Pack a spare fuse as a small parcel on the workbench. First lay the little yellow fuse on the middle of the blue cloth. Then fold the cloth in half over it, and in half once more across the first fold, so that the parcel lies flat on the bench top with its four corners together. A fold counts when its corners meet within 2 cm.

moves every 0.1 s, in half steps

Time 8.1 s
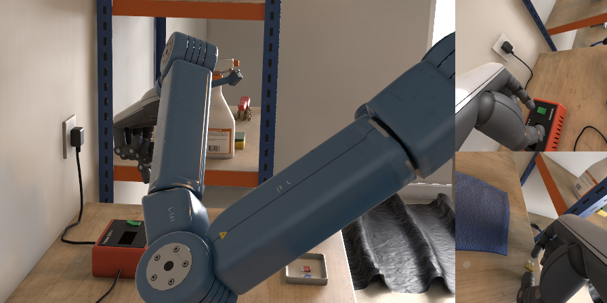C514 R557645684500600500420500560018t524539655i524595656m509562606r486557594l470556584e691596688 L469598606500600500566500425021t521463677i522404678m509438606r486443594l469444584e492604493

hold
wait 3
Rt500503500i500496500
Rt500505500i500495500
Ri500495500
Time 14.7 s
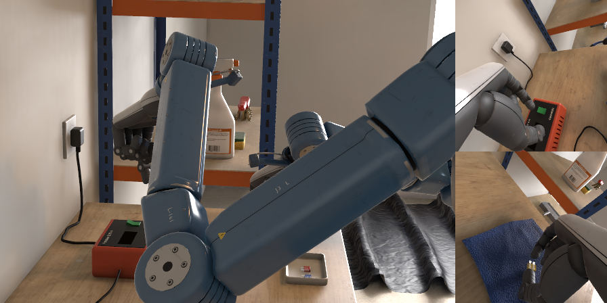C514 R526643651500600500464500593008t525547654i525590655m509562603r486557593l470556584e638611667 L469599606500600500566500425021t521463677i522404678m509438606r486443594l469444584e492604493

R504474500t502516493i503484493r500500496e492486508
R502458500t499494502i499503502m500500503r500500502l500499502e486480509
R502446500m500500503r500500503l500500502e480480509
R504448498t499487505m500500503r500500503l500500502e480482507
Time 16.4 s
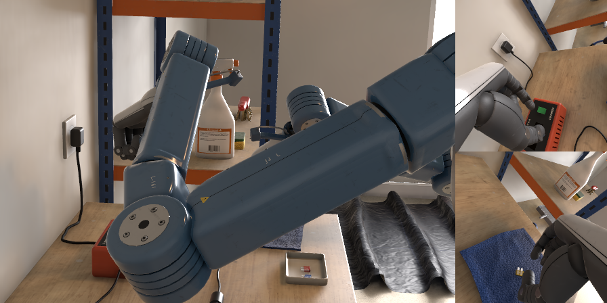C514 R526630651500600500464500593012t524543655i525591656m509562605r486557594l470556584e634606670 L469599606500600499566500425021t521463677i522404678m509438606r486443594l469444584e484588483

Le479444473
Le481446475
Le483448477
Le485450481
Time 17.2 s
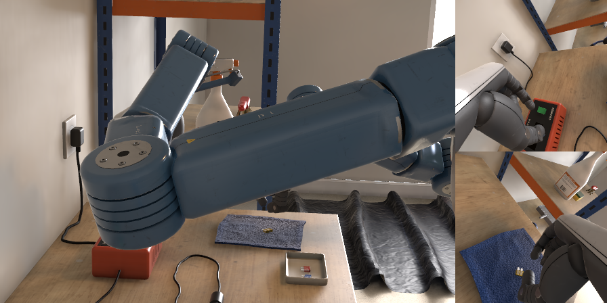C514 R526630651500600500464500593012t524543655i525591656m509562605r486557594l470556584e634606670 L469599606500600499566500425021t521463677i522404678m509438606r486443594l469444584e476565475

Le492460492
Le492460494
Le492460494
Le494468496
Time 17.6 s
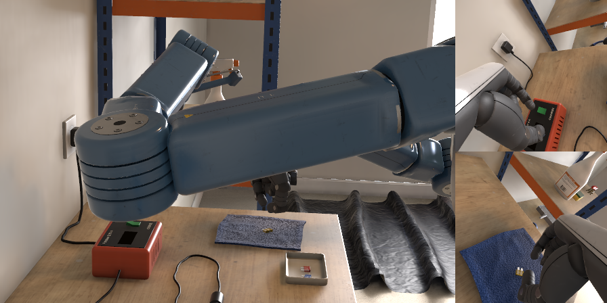C514 R526630651500600500464500593012t524543655i525591656m509562605r486557594l470556584e634606670 L469599606500600500566500425021t521463677i522404678m509438606r486443594l469444584e475556473

hold
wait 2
L502496500
Rt500498503i499503505
Rt500487514i497517517
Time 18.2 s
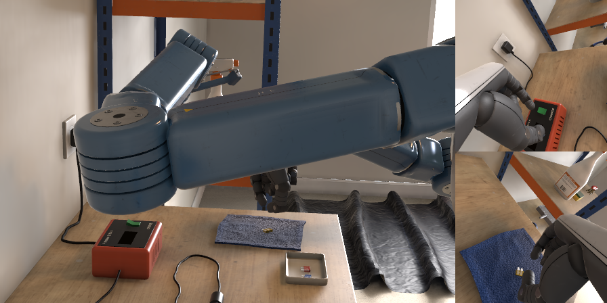C514 R526630651500600500464500593013t524542656i524592658m509562605r486557594l470556584e634606670 L469599606500600500566500425021t521463677i522404678m509438606r486443594l469444584e474554472

Rt499465522i496539521
Rt500455518i497544514
Rt499458505i501536502
Rt498477498i502519497
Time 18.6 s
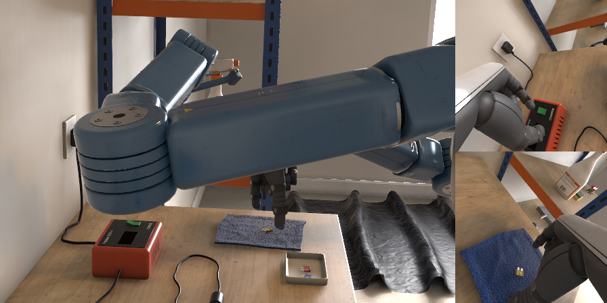C514 R526630651500600500464500593084t524496678i520641678m508562606r486557594l470556584e634606670 L469598606500600500566500425021t521463677i522404678m509438606r486443594l469444584e474554472

Rt497489497i501508498
hold
hold
R504498500t500505501i500499500 L508500504500504500500
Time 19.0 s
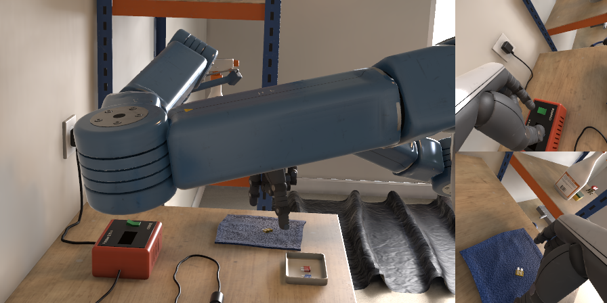C514 R526630651500600500464500593099t521485675i521649676m508562606r486557594l470556584e634606670 L469598606500600500566500425021t521463677i522404678m509438606r486443594l469444584e474554472

R506496502500498500500t500509501i500496501 L511502512500510500500
R510496506t500511501i500493502 L517506525500516500500
R512496508500496502500t500511500i500491501 L523510533502522500500
R514496511500496502500t500510500i500490501 L526512539502528502500
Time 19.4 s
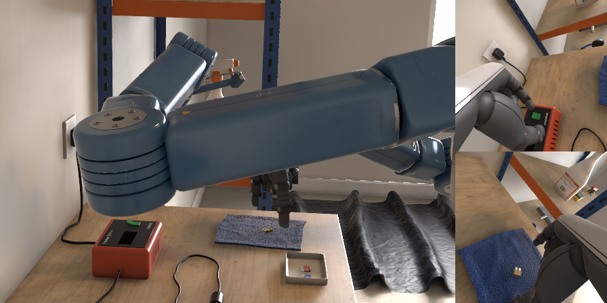C514 R527630652500600500462500592083t521497677i522641678m508562606r486557594l470556584e636606671 L472600611500600500557500418021t521463677i522404678m509438605r486443594l469444584e474555475

R514494511500496500500t500510500i500490500 L526512541500530502500
R514494509500494500500t500510500i500490500 L528512541500530500500
R514496509500494500500t500511500i500490500 L526512541502528500500e495510532
R514496511500496500500t500511500i500490500 L526514541502528500500
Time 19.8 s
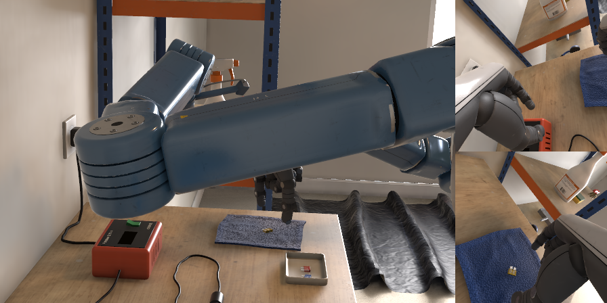C514 R530629654500600500458500591063t521510676i522627678m508562606r486557594l470556584e639606673 L477604620500600499538500407021t521463677i522404678m509438605r486443594l469444584e473558482

R512494510500496500500t500511500i500489500 L528512541502530500500
R514494511500496500500t500510500i500489500 L528514541502530500500
R514494511500496500500t500509500i500489500 L528512541502528500500
R514494509500494500500t500509500i500490500 L528514541502528498500
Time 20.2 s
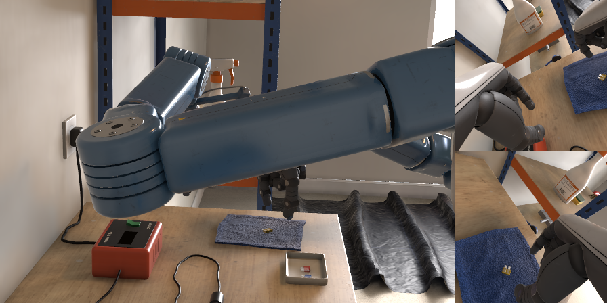C514 R532628656500600500456500590045t521522677i522615678m508562606r486557594l470556584e642605675 L482607628499600500519500402021t521463677i522404678m509438605r486443594l469444584e472561490

R514494509500494500500t500509500i500489500 L526514541502530498500
R514494511500496500500t500509500i500489500 L526514539500530500500
R514496511500496502500t500508500i499489500 L528512541500528500500
R514496509500496502500t501510498i501488498m500500498r500500499l500500499 L528512541502528500500
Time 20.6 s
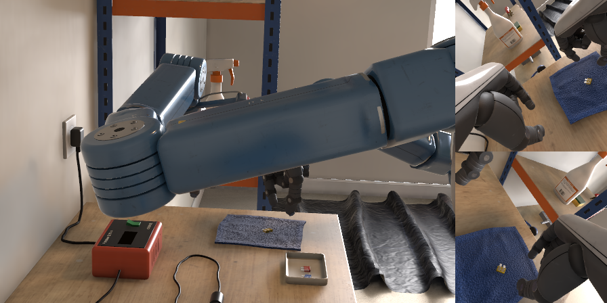C514 R534628658500600500453500588028t521533677i522602678m508562605r486557594l470556584e646604677 L487610636500600499497499400021t521463677i522404678m509438605r486443594l469444584e472564499

R514494509500494500500t500499500i499499500m501500500r500500501l500499500 L528512541502530500500
R514494511t500499500i500499500m500500501r500500501 L528512541502530500500e502510554
R514496511500496500500t501508498i501490498m500501500r500500499l500500499 L526514541502528500500
R514496509500494500500t502529492i504470491m500500496r500500496l501501497 L526514541500528500500
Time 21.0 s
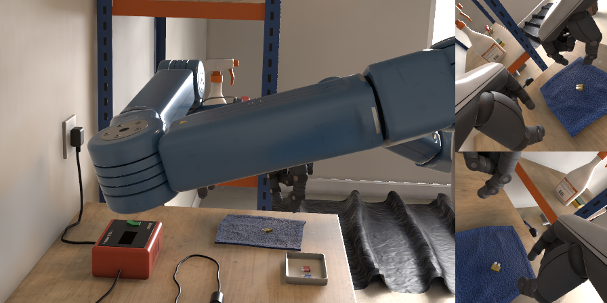C514 R536627660500600500450500586022t521536676i522597678m509561605r486557594l470555584e650604679 L493613645500600500474500403021t521463677i522404678m509438605r486443594l469444584e472566510

R514494509500494500500t500499501i499502501m500500501r499500500l501500500 L528514541500528500500
R514494511500496500500m500500502r500500502e515490513 L528512541502528500500
R514494511500496502500r500500502l500500502 L528512541502530500500
R514494509500496502500 L526512541500530500500
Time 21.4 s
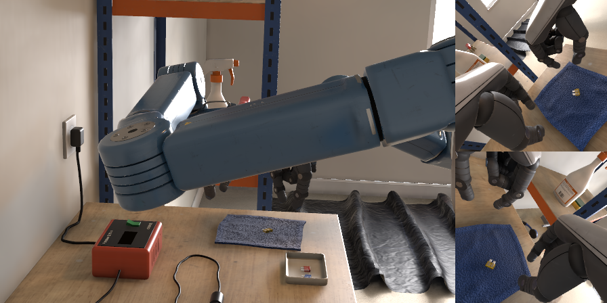C514 R539626663500600501446500584017t522540676i522594678m509562605r486557594l470555584e654602681 L498617654500600500454500411021t521463677i522404678m509438605r486443594l469444584e474569522

R514496509500496500500i500501500 L528514541500528500500
R514496511500496500500 L528514541500528500500
R512494510500494500500 L526514539500528502500
R512494508500494500500 L526512539502528502500
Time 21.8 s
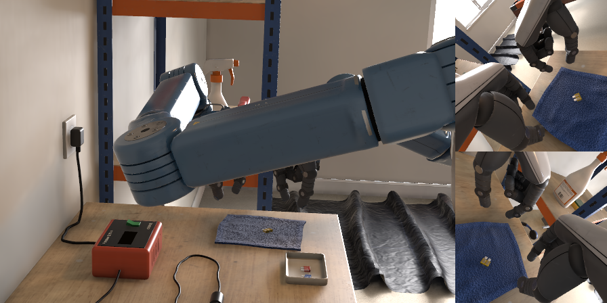C514 R541626665500600501443499582021t522536677i522596678m509562606r486557594l470555584e657601683 L505621664500600500434500425021t521463677i522404678m509438605r486443594l469444584e478571536

R514496509500496500500 L526514539502528500500
R512506507500496500500 L523520533500524500500
R508518506 L519528527500518500500e520506551
R506530502 L511538514500512502500
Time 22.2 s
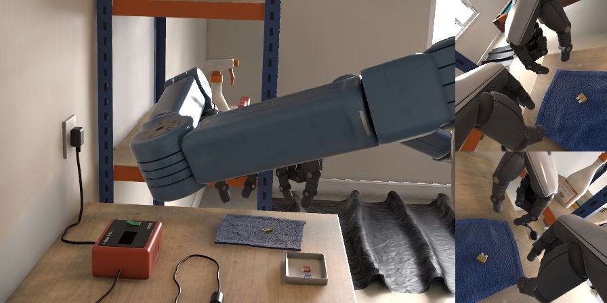C514 R543627667500600501441499580021t522536677i522596678m509562606r486557594l470555584e661602684 L509625671500600500422500437021t521463677i522404678m509438605r486443594l469444584e483573547

R504538500 L506542504
R502534498 L502534498
R500522498 L500522498
R502508498 L500510498
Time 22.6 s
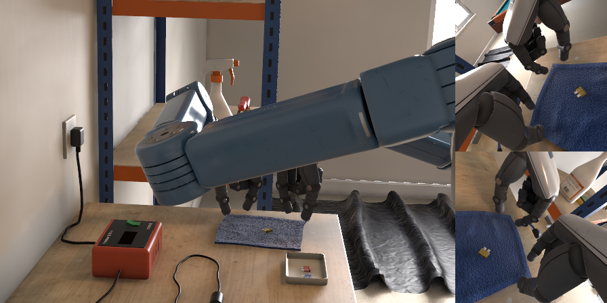C514 R543635667500600501441500580021t522536677i522596678m509562606r486557594l470555584e663604682 L510633673499600500420499440021t521463677i522404678m509438605r486443594l469444584e484576548

R502502498
hold
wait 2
L502498498
R500496498
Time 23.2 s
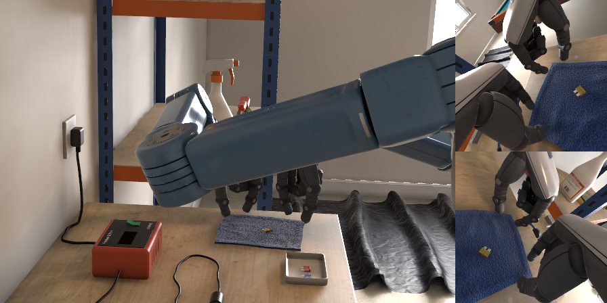C514 R543635667500600501441499580021t522536677i522596678m509562606r486557594l470555584e664605682 L510634673499600500420499440021t521463677i522404678m509438605r486443594l469444584e484576548

R498496496
hold
hold
hold
R502502500 L502500498
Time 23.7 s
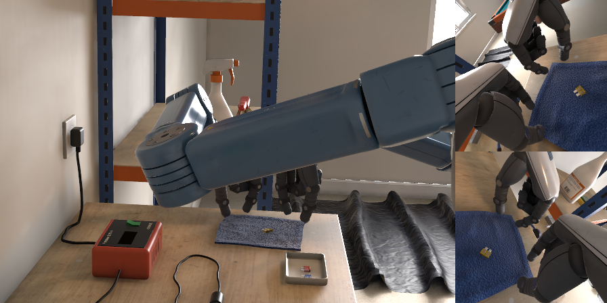C514 R543635667500600501441499580021t522536677i522596678m509562606r486557594l470555584e663605682 L510634672499600500420499440021t521463677i522404678m509438605r486443594l469444584e484576548

R504510500 L502508498
R504516500 L504514498
R502518500 L504516498
R502514500 L502514498
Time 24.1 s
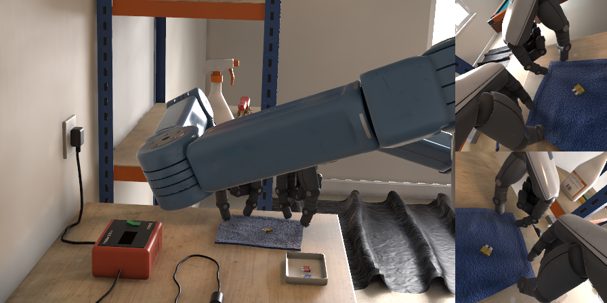C514 R543638667500600501441500580021t522536677i522596678m509562606r486557594l470555584e664606681 L510637672499600500420500440021t521463677i522404678m509438605r486443594l469444584e485578548

R502508500 L502510498
R502506498 L502508498
Ri499501500 L502506498
hold
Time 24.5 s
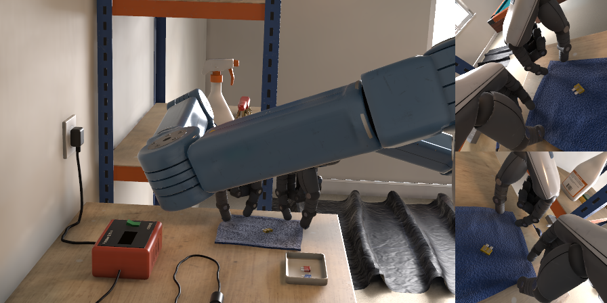C514 R543639667499600501441499580021t521536677i521595678m509562606r486557594l470555584e665606681 L510637672499600500420499440021t521463677i522405678m509438605r486443594l469444584e485578548

hold
Ri499502500 Li499499501
Lt501500500i499498501
Rt499501500
Lt501499500i499498500
Rt500501500
R504504500t500504500i500498500 L500504498t501496500i500504500
Rt500506500i500496500 Lt500495500i500505500
R502502500 L502504498t500495500
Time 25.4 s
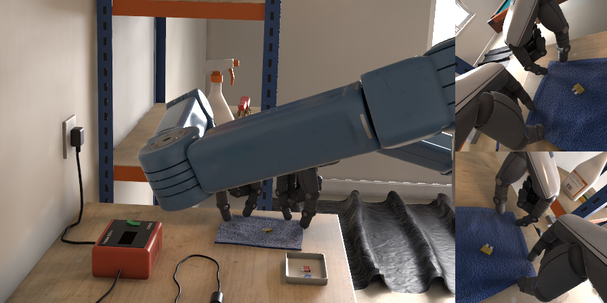C514 R543639667499600501441499580019t521538677i521595678m509562606r486557594l470555584e665606681 L510637672499600500420500440019t521462677i521405678m509438605r486443594l469444584e485578548

Rt500505500i500495500 Lt500495500i501507500
R502504498t500505500i500495500 L500504496500500500500t500495500
R504504496t500505500i500495500 Lt500495500i501507500
R504504496t500505500i500498500 Lt500495500i500506499
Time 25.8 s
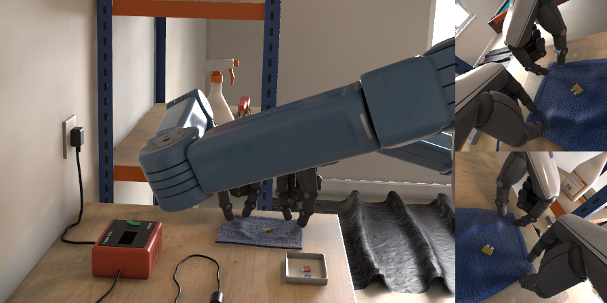C514 R543639667499600501441499580010t521546677i521593679m509562605r486557594l470555584e665606681 L510637672500600501420500440010t521456677i522409679m509438605r486443594l469444584e485578548

Rt500505500 Lt500495500i500503499
Rt500505500 Lt500495500
Rt500505500i500498499 L498504498t500495500i500502499
Rt500505500 Lt500495499
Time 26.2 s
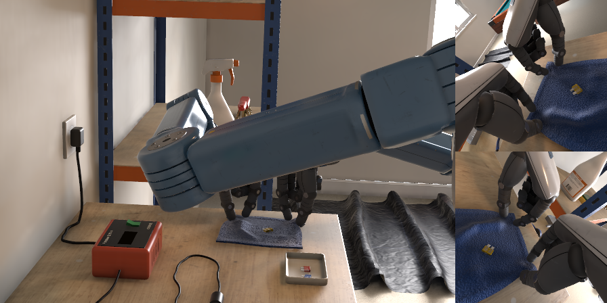C514 R543639667499600501441498580005t522551677i522593679m509562605r486557594l470555584e665606681 L510637672500600501420500440006t521451677i522410679m509438605r486443594l469444584e485578548

Rt500505499 Lt500494499
Rt500505500 Lt500495500
Rt500504500i500499500
Rt500503500 Lt500497500
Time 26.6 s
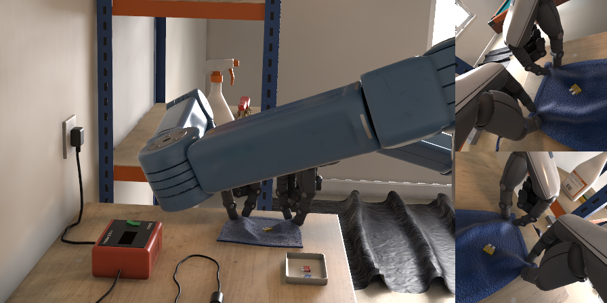C514 R543639667499600501441499580000t522556677i522593678m509562606r486557594l470555584e665606681 L510637672500600501420500441000t521445677i522410679m509438605r486443594l469444584e485578548

Rt500504500 Lt500495500
Rt500504500 L500506498
Rt500504500 Lt500495500
Rt500500499i500497499 L500504498t500495500
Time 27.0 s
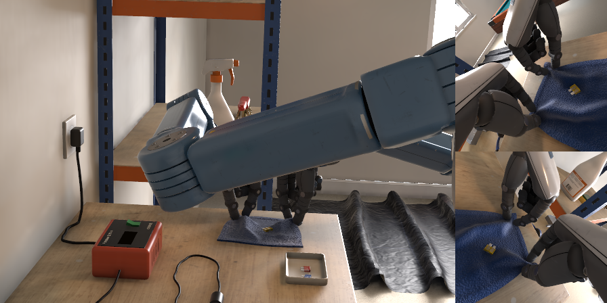C514 R543639667499600501441499580000t522561677i522594679m509562606r486557594l470555584e665606681 L510637672500600501420500441000t521442677i522410679m509438605r486443594l469444584e485578548

Rt500506498i501491498m500500498r500500498l500500499 Lt500498499i500504499
Rt501511496i502485497m500499495r500500496l501500496 Lt501492497i501511498m500500497r500500497l501500498
Rt501514495i502483496r500500496l501501496 Lt501487495i502516496m500501495r500500496l501499496
Rm500500495r500500496l501501496 L498504496t501487495i502517495r500500496
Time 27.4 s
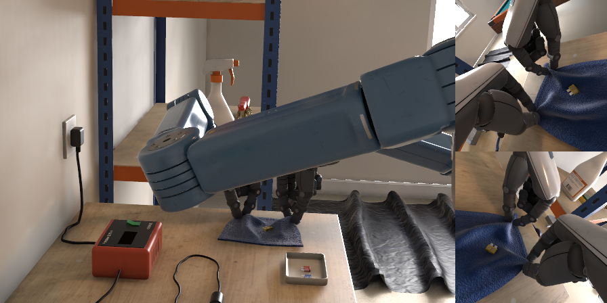C514 R543639667499600501441499580000t522565675i522590678m509562602r486557591l470556582e665606681 L511637673500600501420500441000t522436676i522413678m509438604r486443592l470444583e485578548

R504504496m500500495r500500496l501501496 Lm500500495r500500496l501499496
Rr500500496 Lm500500495r500500496l501499497
Rm500500496r500501496l500501497 L496504498r500499496l501499497
Rm500500496r500501496l500501497 Lm500500496r500499496l500499497
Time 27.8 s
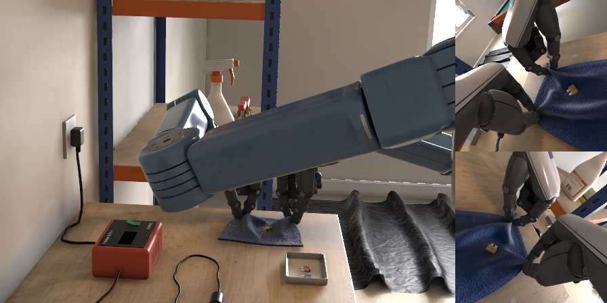C514 R543639667499600501441498580000t522565675i522590678m509562596r486557586l470557577e665606681 L511637673500600501420501441000t522434675i522414678m509438597r486443587l470442578e485578548

Rm500500496r500501496l500501497 Lm500500496r500499496l500499497
R504506496m500500496r499501496l500501497 Lm500500496r500499496l500499497
Rm500501496r499501497 Lm500500496r499499496l500499497
R504504496r499502498l500501498 L496506496m500499496r499499497
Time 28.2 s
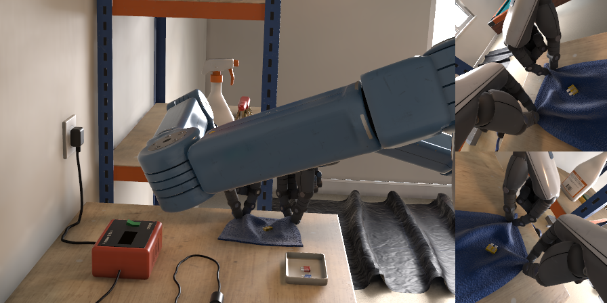C514 R543639667499600501441498580000t522565675i522590678m509562592r486558581l469558573e665606681 L511637673500600501420501441000t522434675i522414678m509438593r486442582l470441574e485578548

Rm500502498 Lr499498498
Rr500502499 L496504496m500498498l500500499
Rr500502499 Lr500498499
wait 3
L496506498
hold
hold
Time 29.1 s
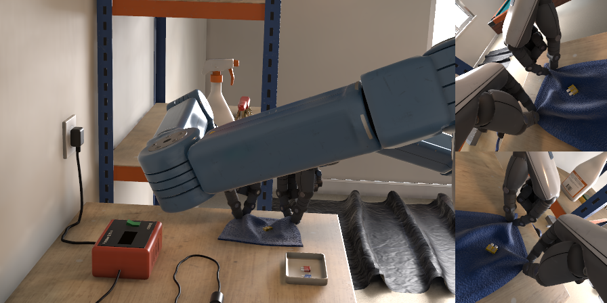C514 R543639667499600501441498580000t522566675i522590678m509564589r486561579l469559572e665606681 L511637673500600501420501441000t522434675i522414678m509436589r486439580l469441572e485578548

R504496494i502485496 L496496494
R504486492502500498500 L496486492502498500500
R503472486506500498500 L497472486508498500500
R501458478512500497500 L499458478512500499500
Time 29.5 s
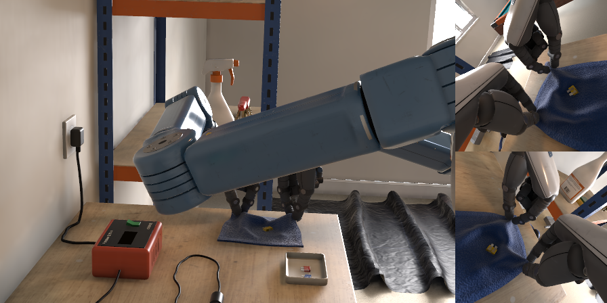C514 R543635666500600504440497580000t522565675i522589678m509564589r486561579l469559572e663606681 L510633671500600504420503440000t522435675i522415678m509436589r486439580l469441572e484578545

R499456466518500497500 L498456464518500499500
R498462458522500497500 L496464454522500497500
R498472450526500495500 L494472444526500495500
R498478450528500493500 L494476444526500495500
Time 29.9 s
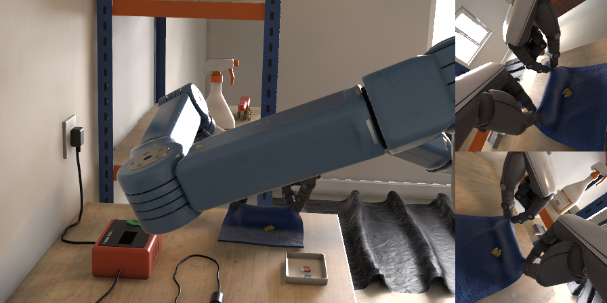C514 R543628658502598521440484579000t522565675i522589678m509564589r486561579l469559572e653604680 L509626662502598521420515442000t522435675i522415678m509436589r486439580l469441572e480580529

R498486464520500495500 L498486458518500497500
R499494480510500496500e474490499 L501496478510502498500
R502498490506500498500 L502500490504502498500
R504498492 L502500490504500498500
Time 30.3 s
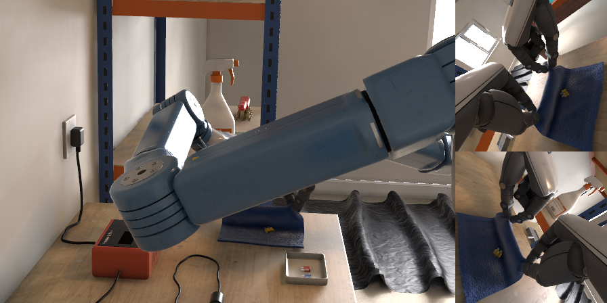C514 R542626654504596529440479577000t522565675i522589678m509564589r486561579l469559572e646602679 L508625658504596529420520443000t522435675i522415678m509436589r486439580l469441572e479583518

R501496486504498500500e486492499 L501498488504500498500
R491492472504496500500e467450523 L501496486506500498500
R485492465504494500500e448404544 L501498486506500498500
R491494476504496500500e446376552 L501500486504500500500
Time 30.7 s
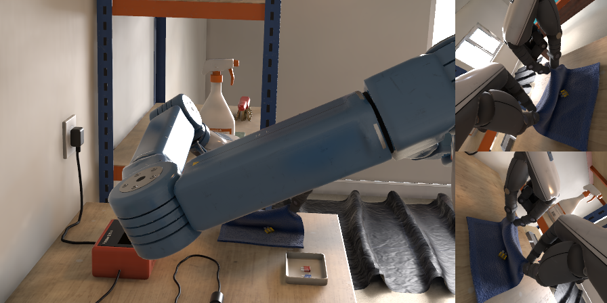C514 R540626649502594533438475574000t522565675i522589678m509564589r486561579l469559572e640592683 L508625655505594533420524444000t522435675i522415678m509436589r486439580l469441572e479584513

R506500492504500498500e452366548 L501498488504500500500
R518502509504506496500e458370538 L503496488506500498500
R518506501508506494500e453406514 L503502476510500498500
R507508476510502494500e434422491 L500508464514500499500e506510450
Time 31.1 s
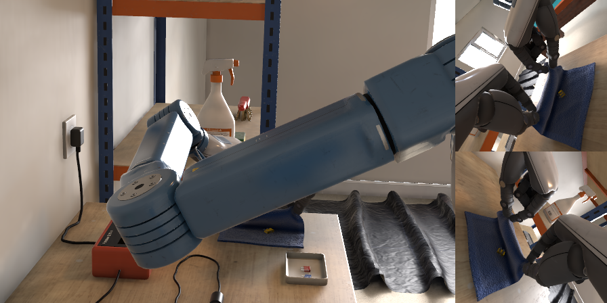C514 R542627649505592539439472574000t522565675i522589678m509564589r486561579l469559572e630568690 L508625651505592538421527446000t522435675i522415678m509436589r486439580l469441572e480585507

R502512460514500495500e409400476 L498512456516500499500
R500516456518500495500e386376455 L496518452518500499500
R500526456518502495500e377382431 L496528450520500497500
R502530460516502495500e391414421 L496536456518500497500
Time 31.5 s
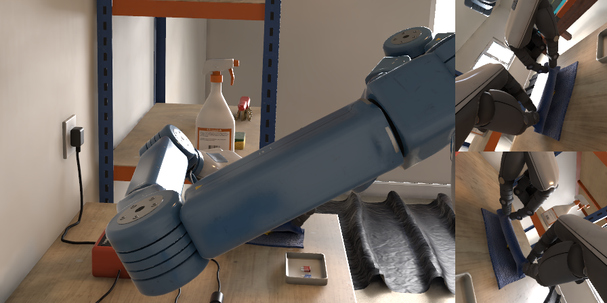C514 R542632640506586551439463570000t522566675i522589678m509564589r486561579l469559572e607546681 L506629642507586551421536450000t522435675i522415678m509436589r486439580l469441572e482588492

R503532466514502495500e413448424 L500538462516500497500
R503528476510502496500e439474439 L501530476510500498500
R503518484506500498500e462488458 L503520486506500500500
R502508492502500498500e483494481 L502508494
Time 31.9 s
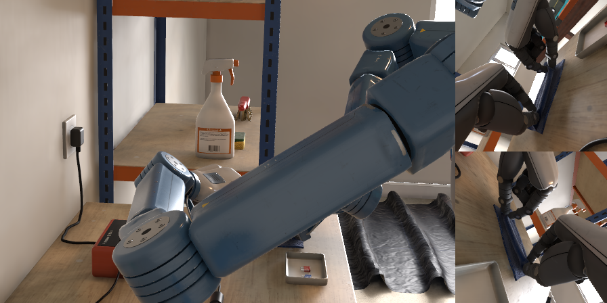C514 R542637636508582557438459567000t522566675i522589678m509564589r486561579l469559572e593538669 L506635638508582557422541453000t522435675i522415678m509436589r486439580l469441572e486592483

R504502498
hold
hold
R504494500 L502496500
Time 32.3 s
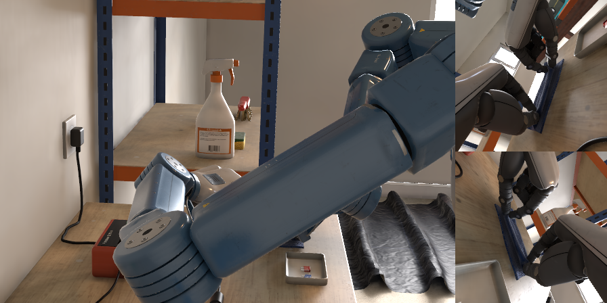C514 R542637636508582557438460567000t522566675i522589678m509564589r486561579l469559572e592538668 L506635637508582557422541453000t522435675i522415678m509436589r486439580l469441572e486593483

R504492500 L504492502
R506488502 L506486504
R508488502e500488500 L508484506
R510490502e500488500 L510490508
